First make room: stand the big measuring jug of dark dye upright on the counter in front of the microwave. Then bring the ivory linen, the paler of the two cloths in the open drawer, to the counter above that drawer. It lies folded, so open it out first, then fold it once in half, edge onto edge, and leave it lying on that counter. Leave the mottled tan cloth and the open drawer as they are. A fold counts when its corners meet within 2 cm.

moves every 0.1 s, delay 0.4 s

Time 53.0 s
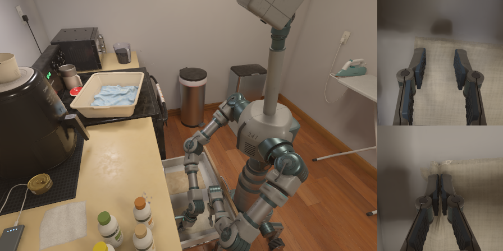C538 R491785379460591487469500595002e509702458 L541786392508596474405499469036e547701334

L498504499
L498504499499500501494
L498504499
L499504498499500500495
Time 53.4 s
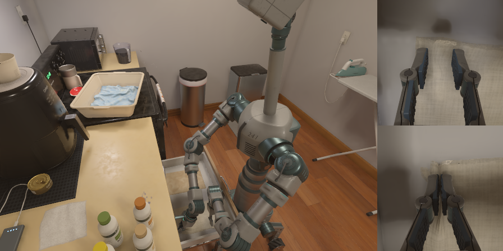C538 R491785379460591487469500595002e510702458 L540786392508597475405500469027e547701333

L498504498
L498504498500500500494
L498504498
L498504498499500501494
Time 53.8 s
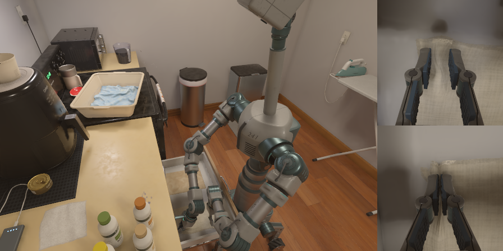C538 R491785379460591487469500595002e510702458 L539786392508596475405499469018e547701334

L497504498499500501494
L497504498
hold
L498504498
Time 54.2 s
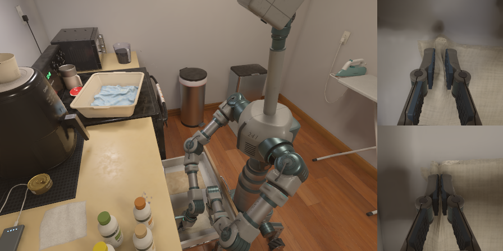C538 R491785379460591487469500595002e510702458 L538786392507597475405499469006e547700333

hold
hold
hold
hold
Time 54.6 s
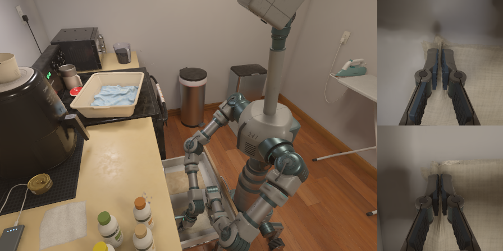C538 R491785379460591487469500595002e510702458 L538786392508597475405499469004e547700333

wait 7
R500501502500500500500
hold
hold
R500500503e503503502 L501504498499499501506
L502505498500499501516
R503499503500500499500 L504505498
R506499503501500497500 L507505499499500500518
R509499504502500495500 L507505500
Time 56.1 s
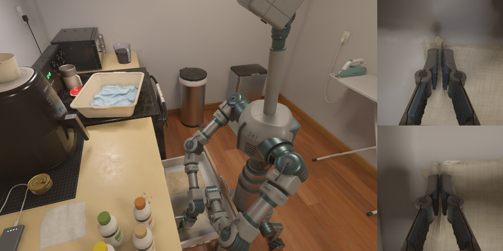C538 R491785379460591487469500595002e510702458 L538786392507597475405499469004e547700333

R511499504502500494500 L507505501499500499506
R512499504502500493500 L507505501
R512499504502500493500 L506504500
R510500504502500494500 L506504500500500499500
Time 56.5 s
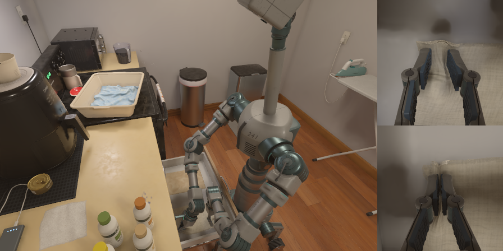C538 R494785380465593489469500595002e510702459 L539786392506597475405498468031e547700333

R508501503502500496500
R505503502501500498500
R503506501
R502507501
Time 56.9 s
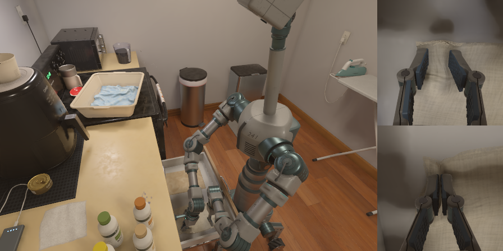C538 R498785382473596491469500595002e509702460 L540786392506597475405498468033e548701333

R501507501500500499500
hold
hold
R501505501 L502500499
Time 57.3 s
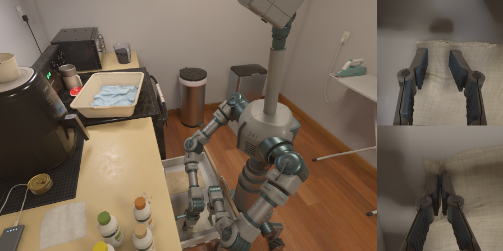C538 R499786382474596492469500595002e510702460 L540786392506597475405498468033e548701333

R500504501 L502495499
R497503500500500502500 L501489499500500499497
R492503498499500504500 L500486500500500500490
R487503497498500507500 L500490500
